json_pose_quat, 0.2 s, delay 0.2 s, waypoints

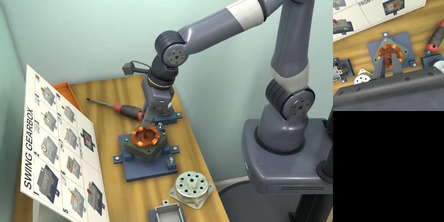R 487 125 138, 33 7 -94, 22 -98 1, 18. Base. Camera 417 885 791, 1 -77 -63, -100 0 -1
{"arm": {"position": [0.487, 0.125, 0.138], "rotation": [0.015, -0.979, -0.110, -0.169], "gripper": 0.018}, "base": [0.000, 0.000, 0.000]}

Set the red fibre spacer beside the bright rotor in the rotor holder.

{"arm": {"position": [0.488, 0.125, 0.187], "rotation": [0.017, -0.979, -0.110, -0.169], "gripper": 0.012}}
